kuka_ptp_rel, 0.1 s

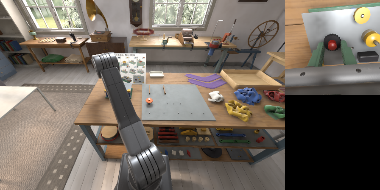R joints -31 63 39 0 78 30, 697 309 102, 0 0 -100, 2 -100 0, 33. Torso joints 430. Base. Head 3 41. Camera -83 6 679, 75 3 -66, 5 -100 0

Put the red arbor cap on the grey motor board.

; hold
